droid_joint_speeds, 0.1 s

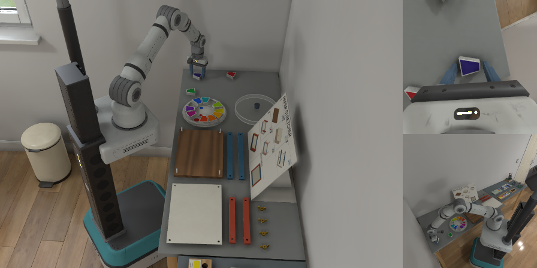R joints -27 58 81 0 40 -7, 620 287 24, 0 1 -100, -55 83 0, 62. Torso joints 556. Base. Camera -451 -1340 1414, 41 60 -69, 83 -55 1

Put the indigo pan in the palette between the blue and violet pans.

[0.00, 0.02, -0.02, 0.00, 0.01, 0.00, 0.63, 0.000, 0.000, 0.000, 0.00]
